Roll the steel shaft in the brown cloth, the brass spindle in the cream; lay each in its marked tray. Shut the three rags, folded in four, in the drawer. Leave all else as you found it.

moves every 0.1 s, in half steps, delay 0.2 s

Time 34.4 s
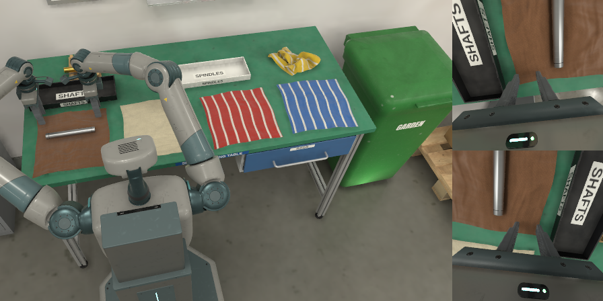C553 R383829542500600500475500597045e460746508 L329829529500600501524501403044e301763449

R503526497 L503526497
R503524497 L503520497
L503512497
R502506499
hold
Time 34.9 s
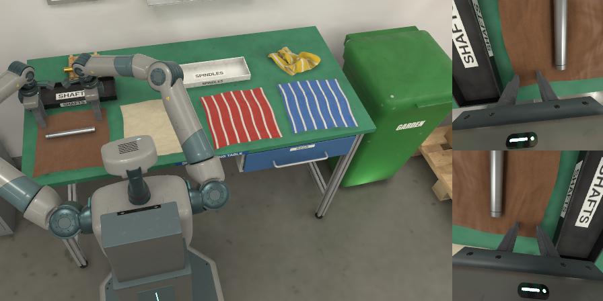C553 R383834542500600500475500597045e461749512 L329834529500600500524501403044e300765449

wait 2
R502500499 L501500498
R502502499 L501502498
R502506499 L502504499
R502506499 L502506499
R502508499 L502506499
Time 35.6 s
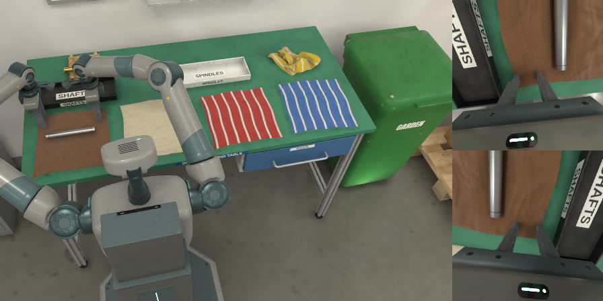C553 R383835542500600500475500597045e461749512 L329835529500600501524501403044e299766449

R502508499500502500497
hold
R502506499
R502506499500500500500
hold
L502504499
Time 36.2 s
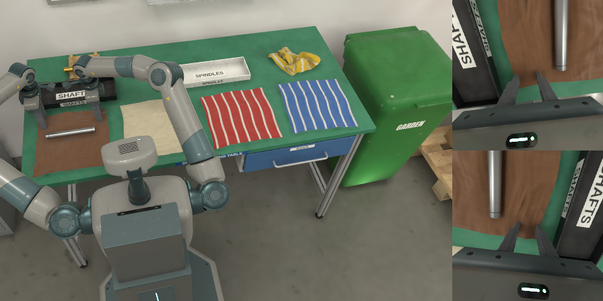C553 R383835542500600500476500597042e461749512 L329835529500600500524500403044e299766449

R502504499500500500503
R503504497500500500497 L502502499500500500495
L503502497
R504504495500500500493 L504502495500500500496
R502504492 L504504493
R502504492500500500496 L502502492500500500495
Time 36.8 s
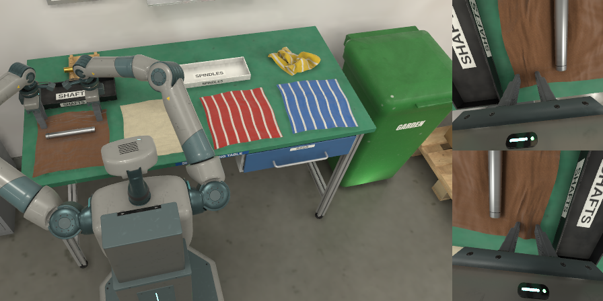C553 R383835541500600500476500597034e461749512 L329835529500600500524500403035e299766449

R503504490 L502502492
R505504491500500500496 L502504492500500500496
R505504491 L502504492
R504504493500500500495 L502502492500500500495
R504506493 L503504490
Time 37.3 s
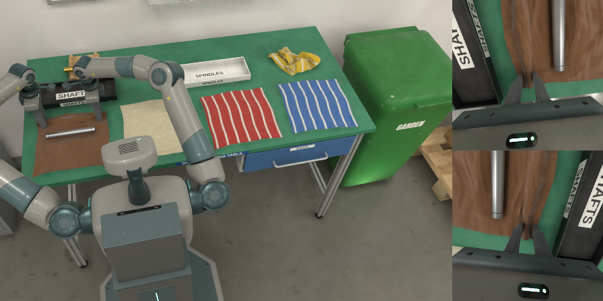C553 R383835540500600500476500597026e462748512 L330835528500600500524500403026e299766448

R504504493500500500496 L502504492500500500496
R505504491 L505504491
R505506491500500500495 L504504493500500500495
L505504491
R504504493498500499497 L502504492500498500497
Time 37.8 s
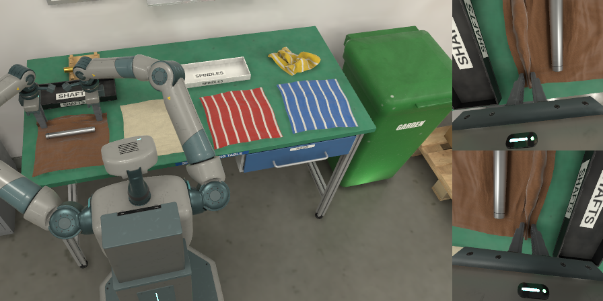C553 R383835539500600501476499597013e462748512 L330835527500600500524500403012e298766447

R505504491 L503504490
R505506491498500499497 L502504492500500500497
R505506491 L503504490
R504506493500500500495 L503504490498500499495
R505506491 L503504490
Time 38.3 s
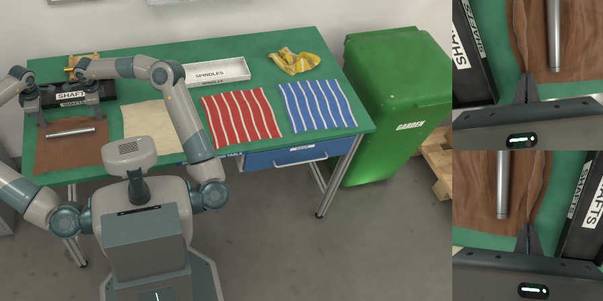C553 R384835538500600500476500597004e462747511 L330835525500600501524501403002e298766446

hold
R504504493
L504506495500500500500
R503504497
L503504497
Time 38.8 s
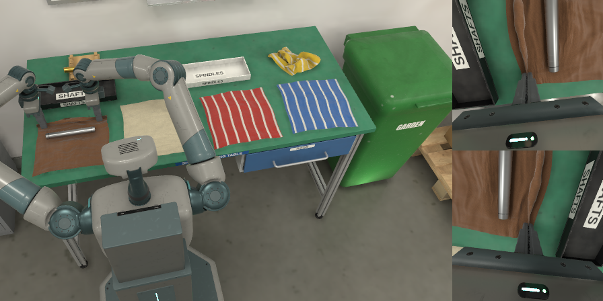C553 R384835537500600501476499597002e463746511 L330835525500600500524500403002e298766446

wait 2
R502502499 L501502496
R503498497 L502498494
R503492497 L502490492
R504484495 L505482491
R505474491 L506472487
R506466487 L506466485
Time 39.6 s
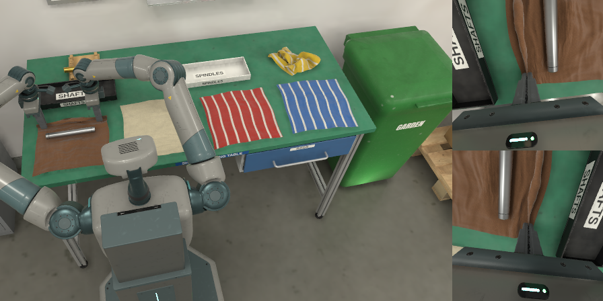C553 R384835537500600500476500597002e463746511 L330835524500600500524500403002e297766445

R507464483 L506464481
R506464481 L506464479
R507468477502498501500 L507468477
R507472475 L508470473502500501500
R510474472504500501500 L508474471504500501500
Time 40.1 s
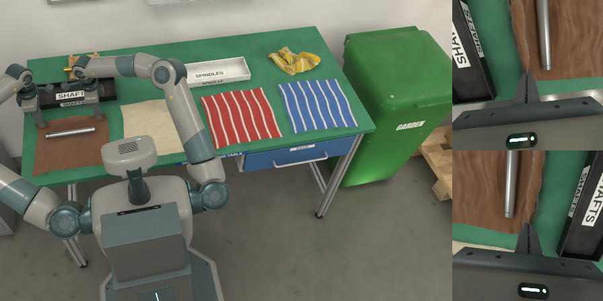C553 R385829534500600500476500597002e465743509 L331829521500600501524501403002e297764442

R511478470506500502500 L511476468506500502500
R511482468508500502500 L511480468508500502500
R510484465510500503500 L512484466510500503500e490496464
R510488465510500503500 L510488465510500503500
R510492465512500503500e506466466 L510492465512500503500
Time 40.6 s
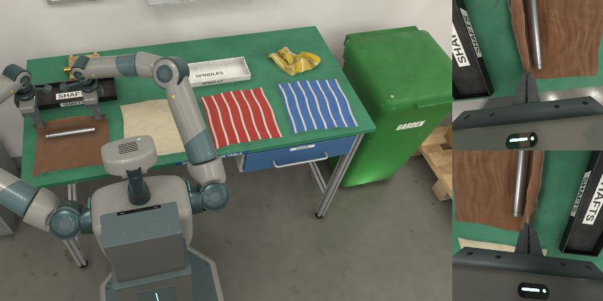C553 R386825529499600503476497597002e467738506 L332825516499600503524503403002e296764438

R510498465512500501500 L510498465512500503500
R510504467513500504500 L510504467513500504500
R510508467515500505500 L510510467514500502500
R511514470515500505500 L509512469516500503500
R510516472517500505500 L508516471518500503500
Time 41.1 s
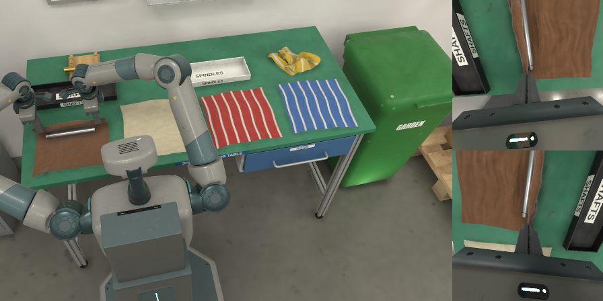C553 R387824523497599511476489596002e469731499 L334824510497599511524511404002e293764430

R510522474518500503500 L507520475517500505500
R509524478520500504500 L506524479519500506500
R508526481520500504500e486484463 L508526481519500506500
R507526483517500505500e487490473 L507526483517500505500
R506524485515500505500e491496483 L506522485516500503500
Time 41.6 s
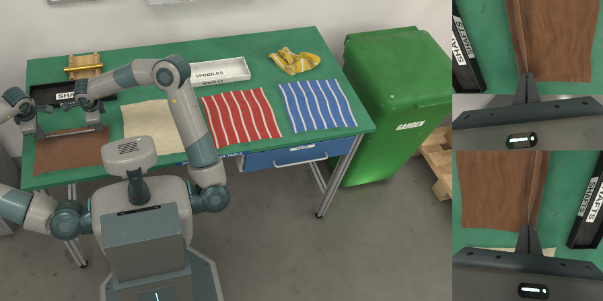C553 R389828518495597522477477594002e469726491 L335827505494597522524523406002e289770422

R505518489512500503500e492500493 L505518489512500503500
R504512493510500503500e494502500 L504512493510500503500
R501506496
hold
R502502499
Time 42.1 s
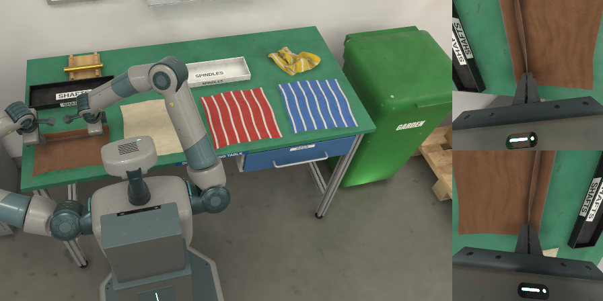C553 R389832515492594532477467592002e467724486 L336832502492594532523533408002e287775417

hold
hold
hold
R503498497500500500510 L503500497500500500510
R504498495500500500508 L504500495500500500508
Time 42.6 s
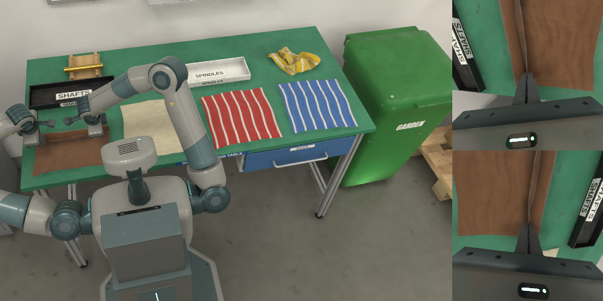C553 R389833515492594533477466591002e467724487 L336832502492594533523534409002e286775416

R504498493 L504498493
R503496490500500500504 L502496492500500500504
R505496491 L503496490
R505496491500500500509 L503496490500500500505
R505498491 L505496491
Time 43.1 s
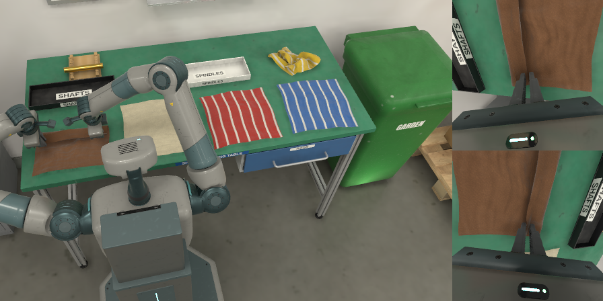C553 R390833514492594533477466591015e467724486 L336832501492594533523534409015e286776415

R502496492 L504496493
hold
hold
R503498497
hold
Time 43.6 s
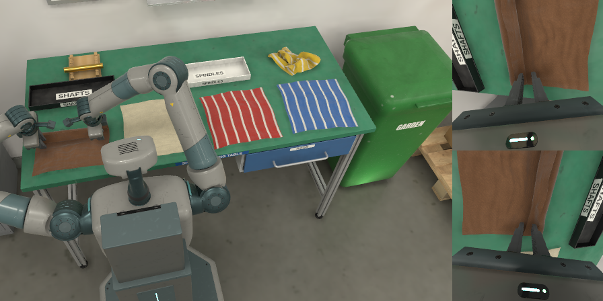C553 R390832513492594533477466591020e467723486 L336832500492594533523534409020e286776415

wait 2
R503496497 L504494495
R504492493 L504490493
R505484489498500499500 L506484487498500499500
R509476484494500498500 L507476483496500499500
R513466483490500497500 L506466481492500498500e507480496
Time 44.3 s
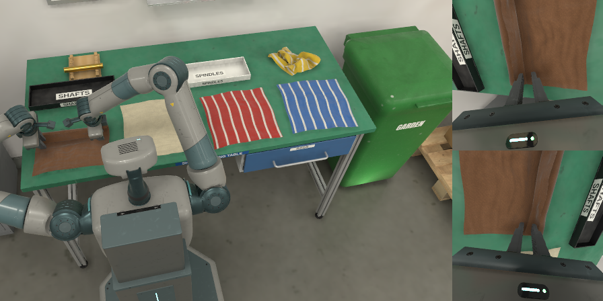C553 R390832513492594533477466591020e468723485 L337832499492594533523534409020e286776414

R523460486488500499500 L506458481488500499500
R535454494486500498500 L506452487486502498500
R547450503484500497503 L506452493484506497507
R561452518485500495500 L508456500484512499500
R575454530485500495503 L510464507484520499516
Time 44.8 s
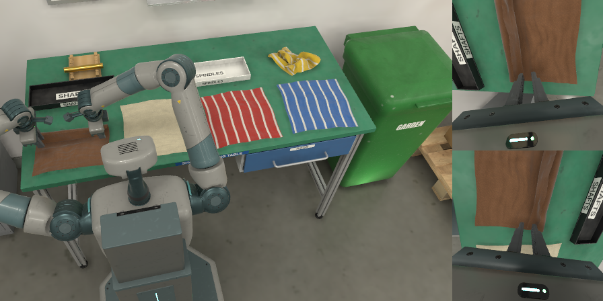C553 R394825510493596527477472593020e473722488 L337825496493596527523528407020e287772414

R590462543487500496500e593506540 L513476512485530502500
R604466551488500497504 L516484517488538505510
R610470557490500497500 L516490517490544505500
R616472559492500498505 L517492520492548506510e513484533
R616474561492500498500 L517494520492550506500
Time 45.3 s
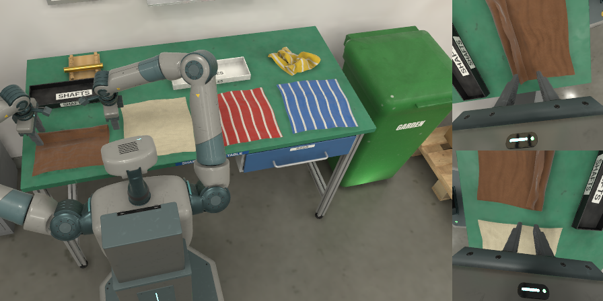C553 R409817517495598518476482595030e490723495 L339820498496598518506518402047e290767420

R617476562492500498504e606520523 L517494520492550506510
R617474562 L517496520492548506500
R617474562495500496503 L517496520492548506509
R616474561495500496500 L519498520492548506500
R616478561493500496500e590530512 L520498523492550506507
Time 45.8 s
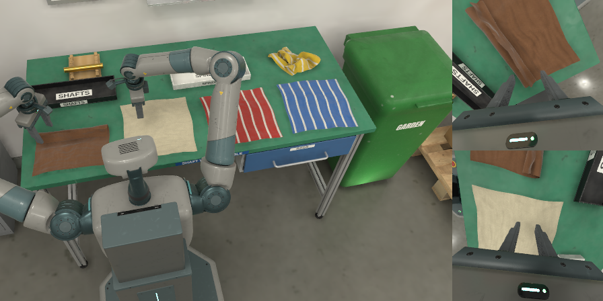C553 R431812530496599513476487596042e512726501 L342819502498599513473512404077e293764426

R617482562492500498500e587532509 L522500523493550504500
R617484562492500498500 L524504524493550504504
R617486562 L529506523493548502500
R618490560495502496500e586556521 L533508524493548502504e519492547
R617492562 L534512527493548502500e519494547
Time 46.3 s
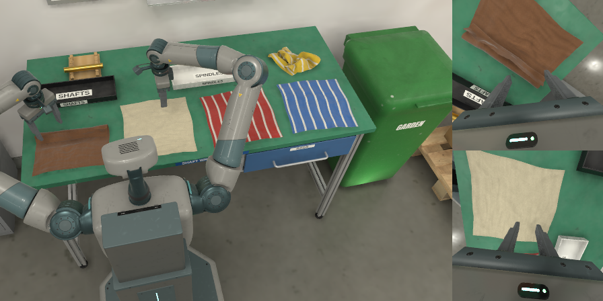C553 R456808543497600507476492597042e535733503 L346819508499600508440506420087e296763436

R618494560495500496500 L536512527496550501505e521496548
R617494562494500498500 L536514527496550501500e519500549
R618494560494500498500 L534512527496550501504
R616492559 L534512527496550501500
R614494558497500497500 L532512526496548501503
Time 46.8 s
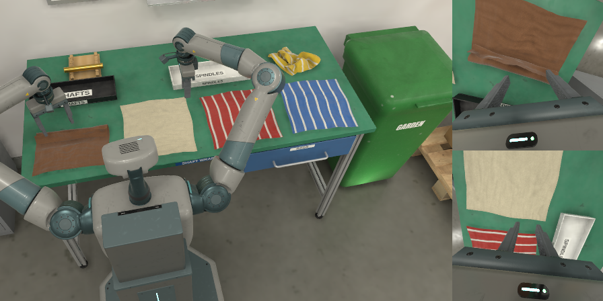C553 R476807554498600504476496597042e547742505 L352822512500600504419502441101e299762443

R606494556497500497500 L531512524496544501500
R594494548495500496500 L527508521496540501500
R574494538e515520505 L521508514496532501500
R553496526e508510502 L516504511498522499500
R532496513 L509502505500512500500
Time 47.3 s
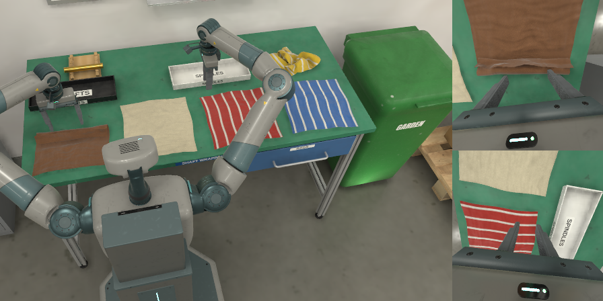C553 R498806566499600500476500597042e558750505 L359824518500600501404500470103e303763453

L504500501500506500500
hold
hold
hold
hold
hold
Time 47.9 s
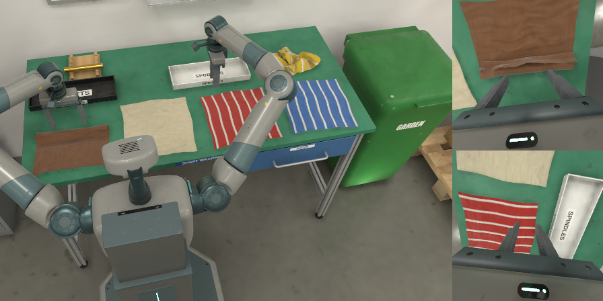C553 R502806568500600500476500597042e559750505 L360825519500600500403500476103e304763455

R499498498
R497498497 L499498498
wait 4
L499502498
L499508498
L500516500500502500500e501504504
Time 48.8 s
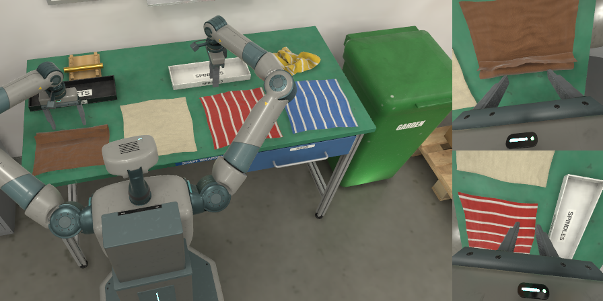C553 R502806568500600500476500597042e558750505 L360825519500600500403500476103e304763455

L499520502
L499520502500504500500
L499514502
L500510500
R499498498
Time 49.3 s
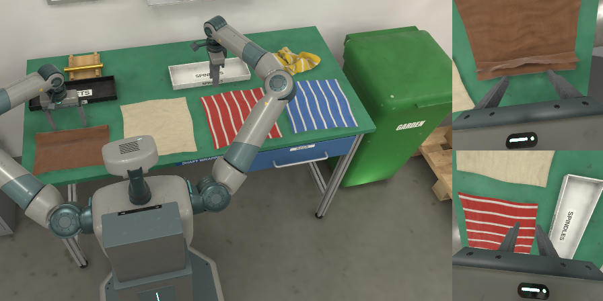C553 R502806568500600500476500597042e558750505 L359828519500600500403500477103e303764455

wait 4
L501502498
L501504498
L501506498
L499506496
L500504492
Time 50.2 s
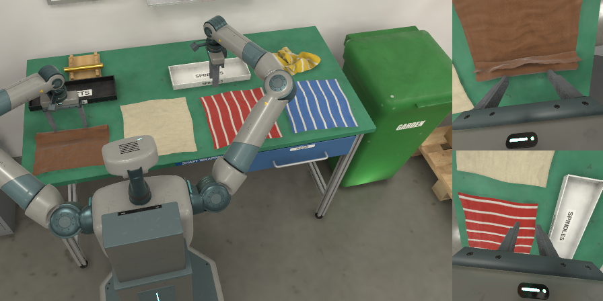C553 R501806568500600500476500597042e558750505 L359829519500600500403500478103e303765455

L501502488
L503502484
L503504482
L503504482
L503504482
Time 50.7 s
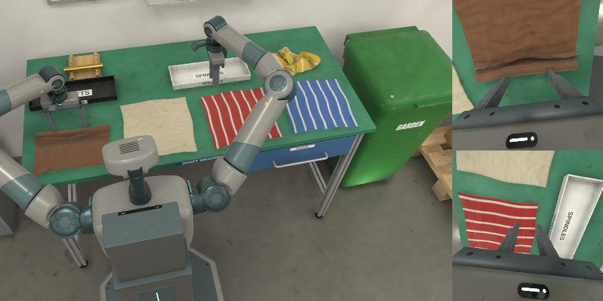C553 R502806568500600500476500597042e558750505 L360829518499600500403499478103e303765455

L503504482
L504504480
L504504478
L506504479
L506504479
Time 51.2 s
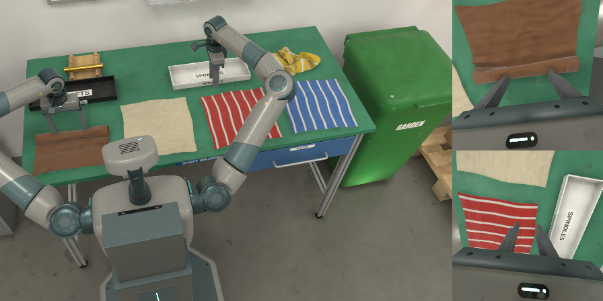C553 R501806568500600500476500597042e558750505 L360829515500600500403500478103e302765453

L506504479
L504504478
L504504478
L504504478
L507504477
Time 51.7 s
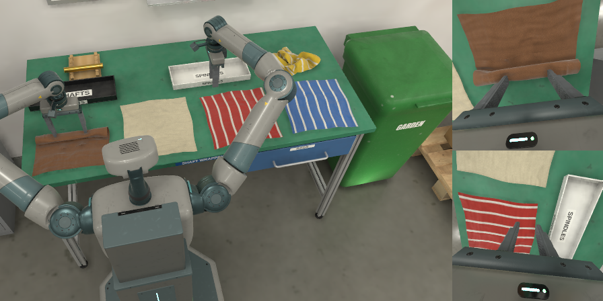C553 R501806568500600500476500597042e558750505 L361829512500600500403500478103e301765452

L506504479
L506504479
L504504478
L504504478
L504504478
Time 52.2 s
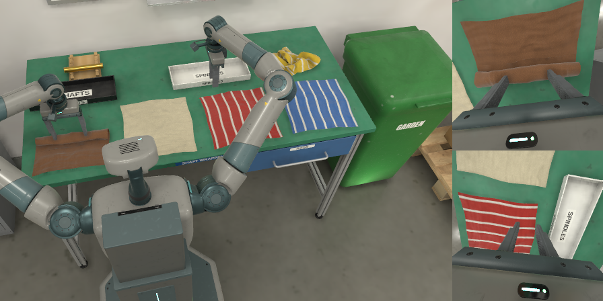C553 R501806568500600500476500597042e558750505 L362829508500600501403500477103e300765450

L504504480
L504504480
L503506482
L503506482
L502504486
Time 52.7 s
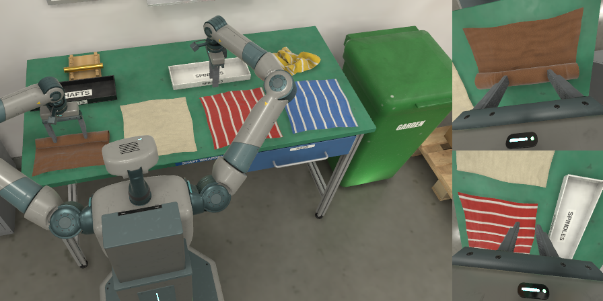C553 R501806568500600500476500597042e558750505 L363829505500600501403500477103e299765448

hold
hold
hold
L501494496
L501488496
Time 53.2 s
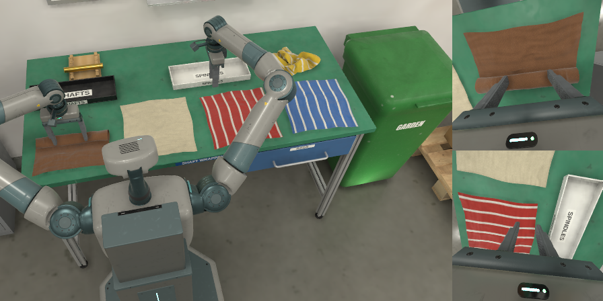C553 R501806568500600500476500597042e558750505 L363830503500600500403500478103e299766448

L499482502
L497476510
L494478527
L490480541
L489486545
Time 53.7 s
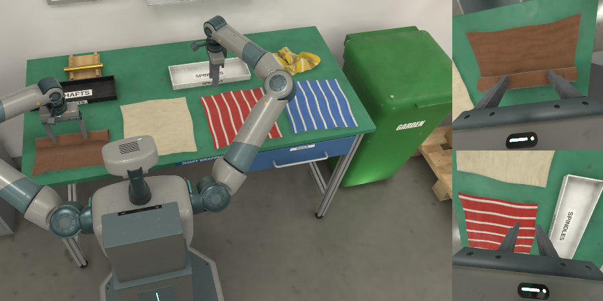C553 R501806568500600500476500597042e558750505 L363827503500600500403500478103e299765448

L491490539
L493494525e509496513
hold
hold
L500498500
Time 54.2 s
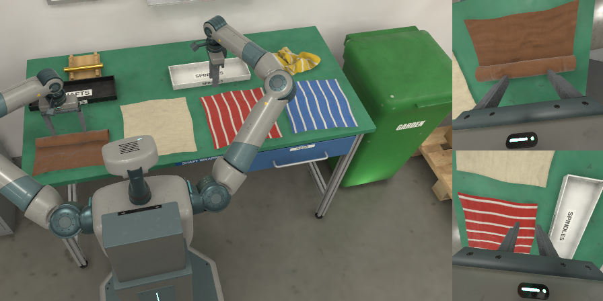C553 R501806568500600500476500597042e558750505 L361825511500600500403500478103e301765451

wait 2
L500502500
L499506502
L498512506500502500500
L497514510
L497514510
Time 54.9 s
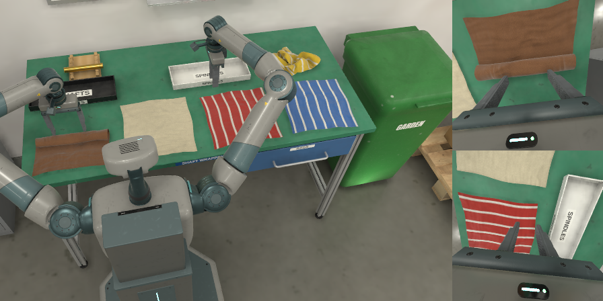C553 R501806568500600500476500597042e558750505 L361825512500600500403500478103e301764451

L498512508500502500500
hold
hold
hold
hold
